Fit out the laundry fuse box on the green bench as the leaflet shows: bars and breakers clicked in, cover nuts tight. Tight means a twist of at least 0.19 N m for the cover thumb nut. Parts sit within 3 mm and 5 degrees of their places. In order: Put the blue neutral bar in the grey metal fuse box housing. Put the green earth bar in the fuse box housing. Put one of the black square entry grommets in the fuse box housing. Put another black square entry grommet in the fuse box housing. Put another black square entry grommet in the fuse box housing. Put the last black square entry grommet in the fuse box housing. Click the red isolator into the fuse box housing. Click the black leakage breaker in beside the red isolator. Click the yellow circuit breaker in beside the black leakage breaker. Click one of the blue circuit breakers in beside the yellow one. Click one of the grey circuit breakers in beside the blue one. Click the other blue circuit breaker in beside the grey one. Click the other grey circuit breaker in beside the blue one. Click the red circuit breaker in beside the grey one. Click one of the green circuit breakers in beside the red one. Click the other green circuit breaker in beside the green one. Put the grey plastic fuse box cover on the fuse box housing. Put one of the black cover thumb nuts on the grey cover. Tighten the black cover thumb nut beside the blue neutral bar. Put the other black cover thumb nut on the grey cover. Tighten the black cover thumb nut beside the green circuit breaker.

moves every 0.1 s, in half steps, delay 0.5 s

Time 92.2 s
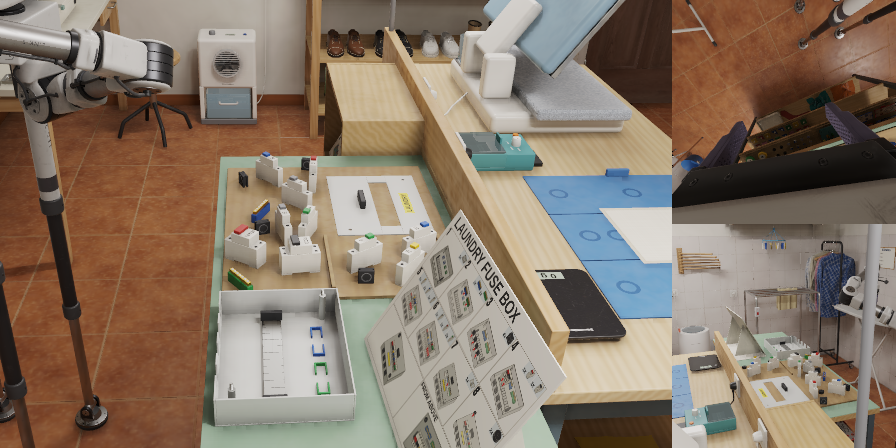C530 R352642539500600501511499599110e417615592

hold
B500498501
B501494503
B503488506
B504482508
B505476511
B506471514
B508467516
B508463518
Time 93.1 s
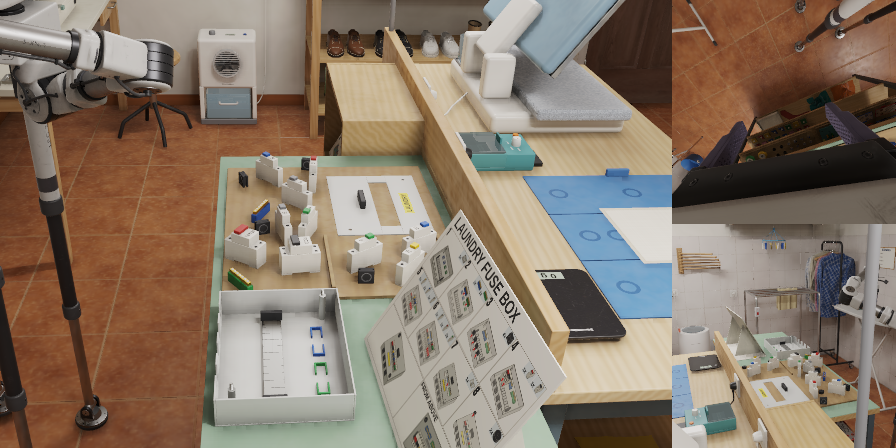C530 R353642538500600501510499600110e417615591

B509461519
B509458520
B510457521
B510457521
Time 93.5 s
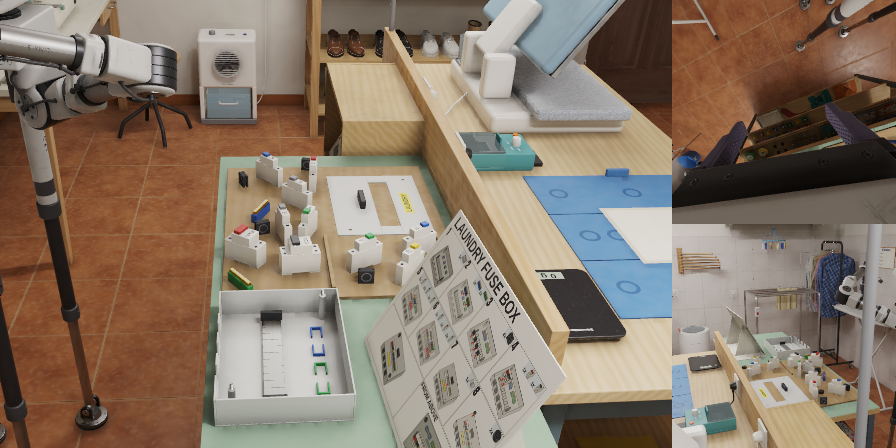C530 R357642530500600501507499600110e420615586

B510458521
B509459520
B509461519
B508464517
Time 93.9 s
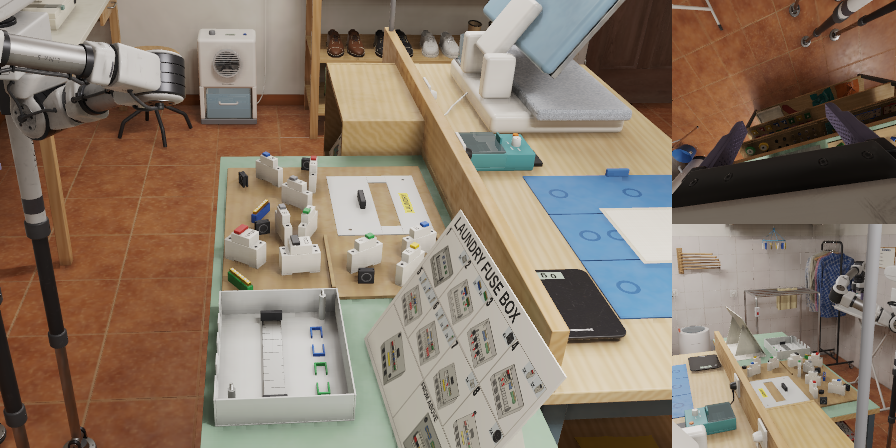C530 R367642515500600501500499600110e427615574

B507469515
B506473513
B505478511
B503484508
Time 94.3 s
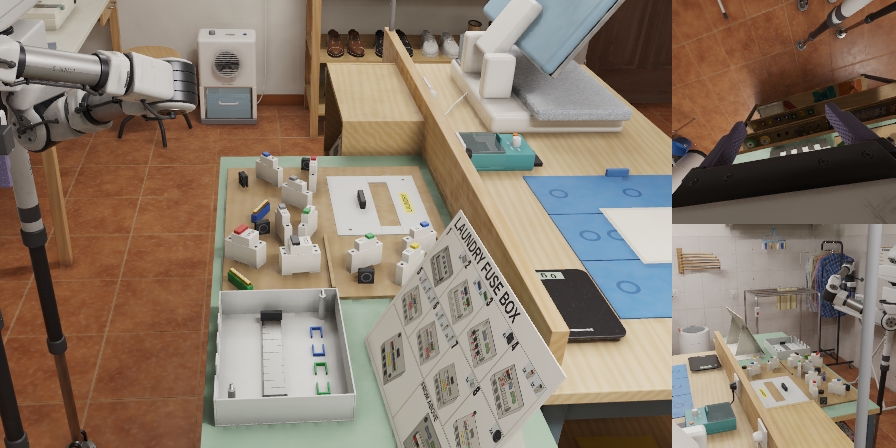C530 R377642502499600501494499600110e433615565

B502490505
hold
hold
hold
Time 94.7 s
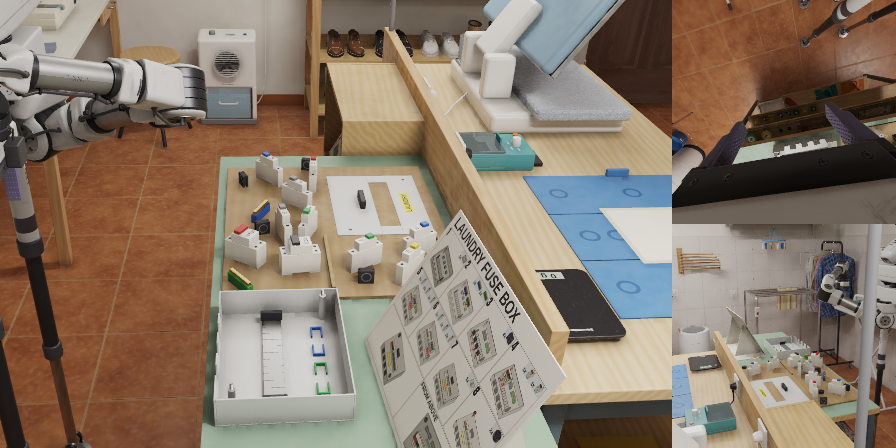C530 R385642493499600501490499600110e438615559

R505500508
R516500517500498500460
R538500541500496500460
R558500567500494500460e529488594
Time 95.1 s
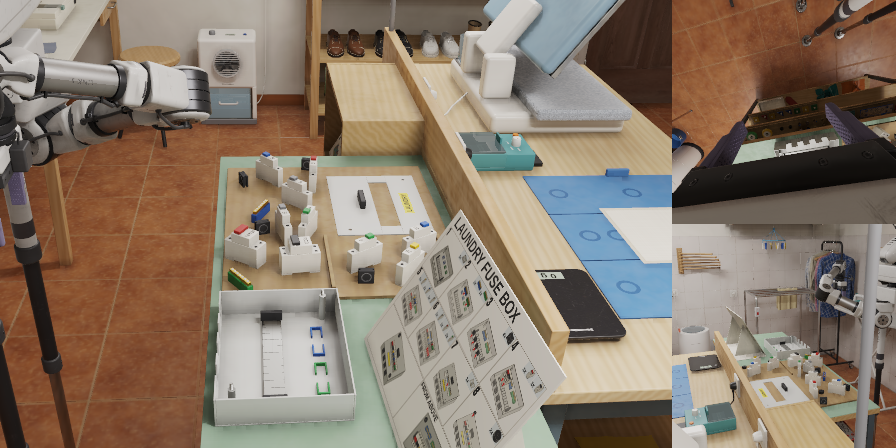C530 R386642492499600501490499599110e439615557

R577500589500490500500e532490624
R584500603502484500460e529502636
R586500608502478500460e516498651
R585500613502474500460e504500652
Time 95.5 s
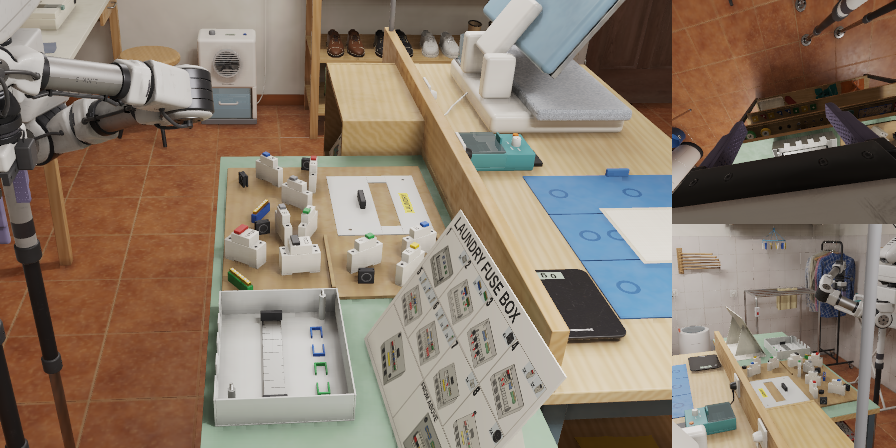C530 R390642496500600501488499599110e441616562

R581500615502470500460e490504652
R579500615500466500460e472500653
R577500617500464500467e454496653
R575500618502464500500e441494644
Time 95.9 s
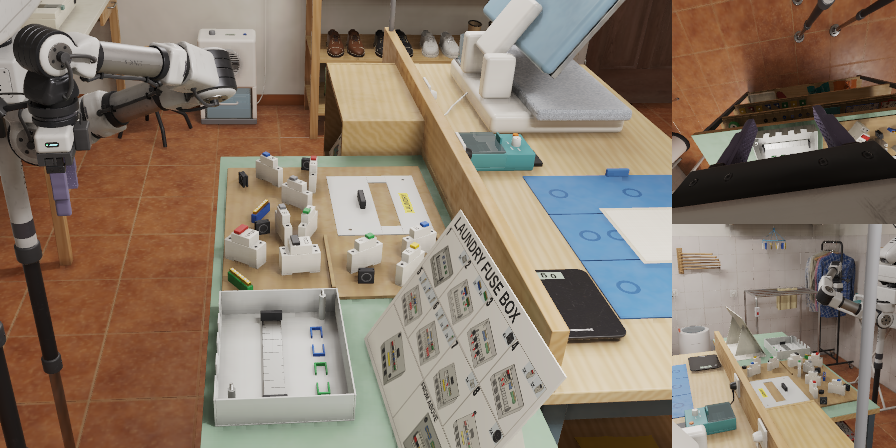C530 R407642516499600500478500597070e447615590

R571500620502464500500e438508630
R569500620502464500500e421498622
R568502622502464500500e416502612
R564508625502464498500e405496601
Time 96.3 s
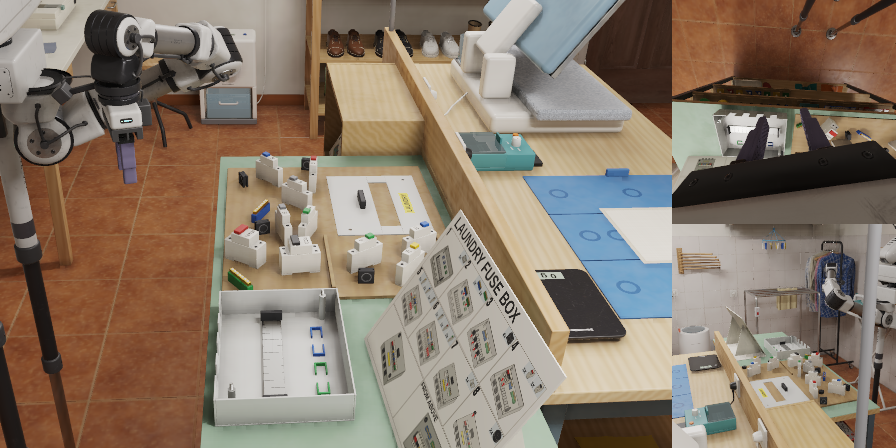C530 R423642540499600499455500589030e442615623

R562534627500464498500e404510593
R560562629502464500500e399512586
R556586629502466500500e413536574
R552600630502468498500e414538564
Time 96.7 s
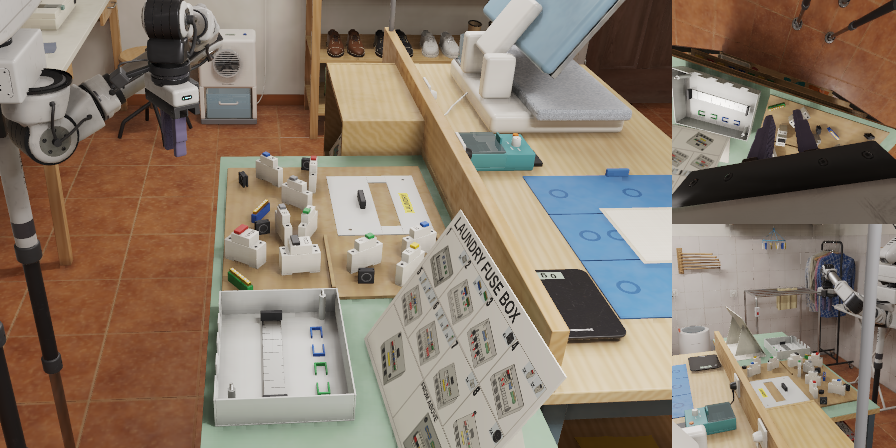C530 R438642565499600500434500575026e426615649

R550606630500472498500e417538554
R548606632500476500500e428544545
R544606630500482500500
R539606621502488498500
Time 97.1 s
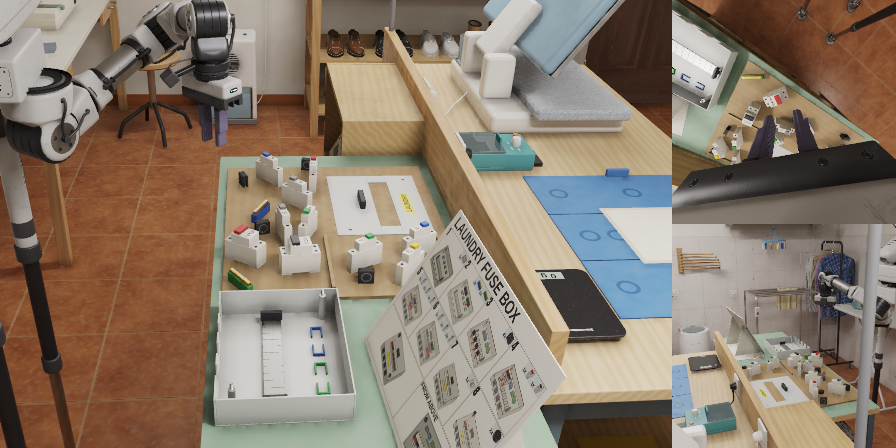C530 R450654592499600500417499556026e406619667

R529606596502492498500
R520604564
R513590531
R507570509
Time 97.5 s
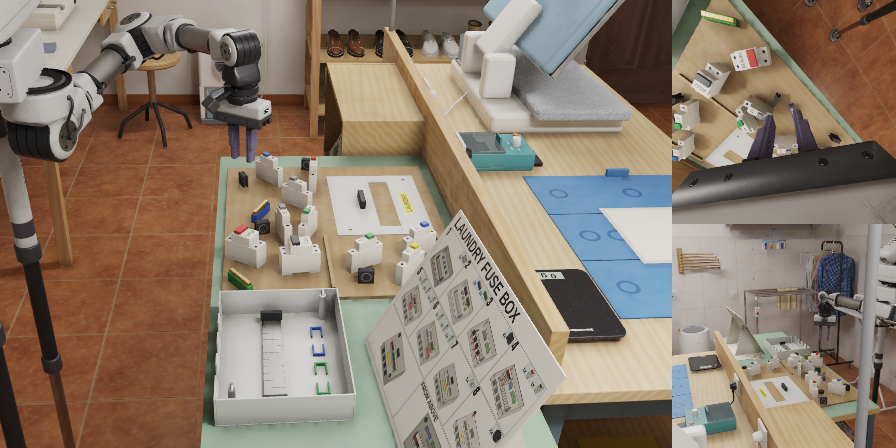C530 R459676620499600499408499540026e391629677

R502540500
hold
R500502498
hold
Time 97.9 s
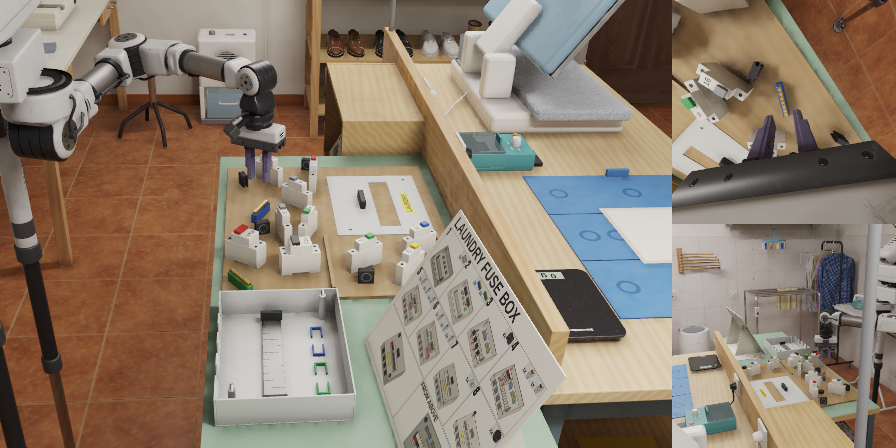C530 R463695634499600500407500536026e386639680

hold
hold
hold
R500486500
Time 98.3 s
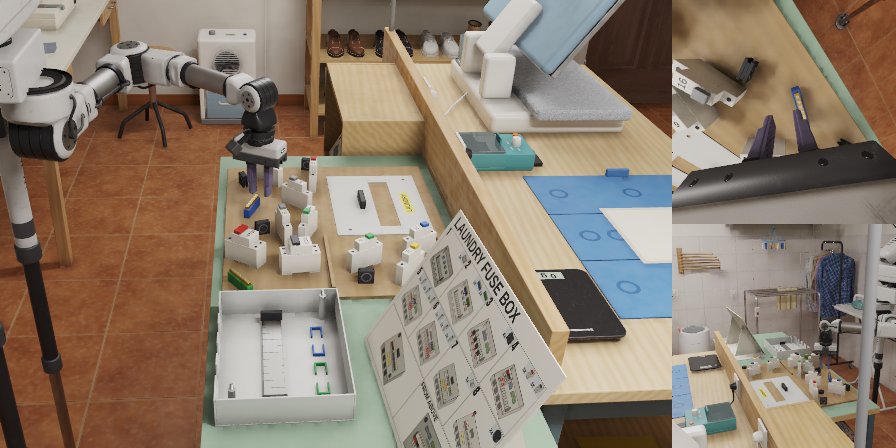C530 R464702634500600500407500537026e386644681

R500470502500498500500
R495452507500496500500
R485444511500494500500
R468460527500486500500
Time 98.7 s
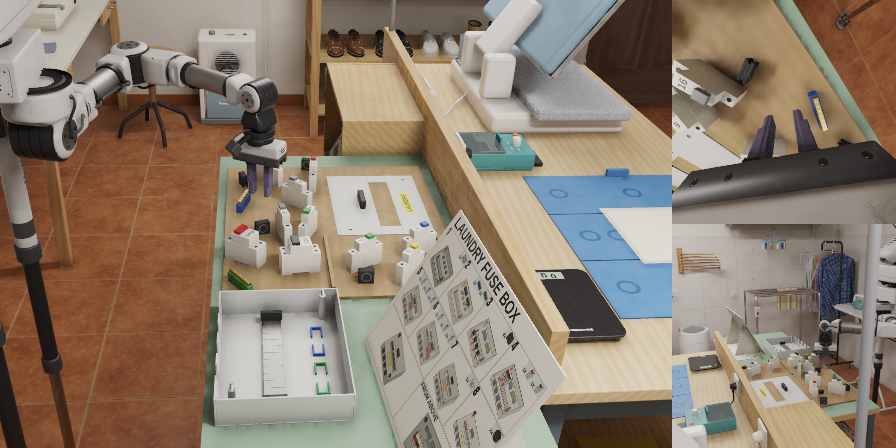C530 R464702634500600500407500537026e386644681

R456486540500480500500
R458516540500482500500
R470536527500488500500
R485550513500492502500
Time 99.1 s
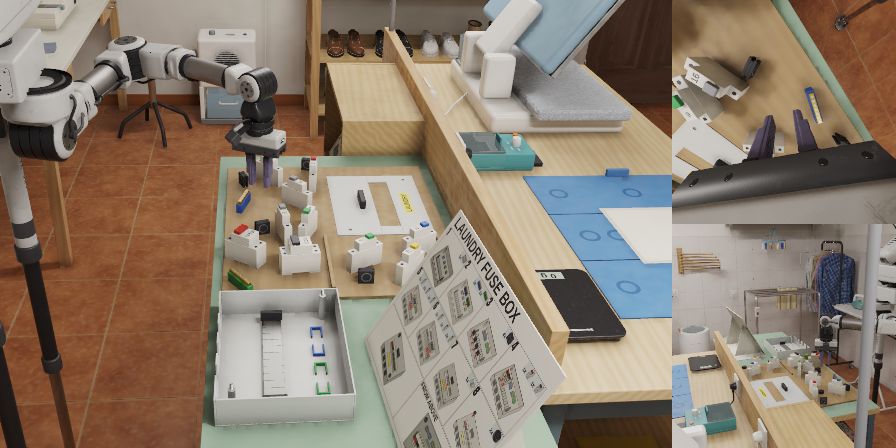C530 R462694636500600500406500534026e384639681

R494550505
R500534500500500500500
R500514500
hold
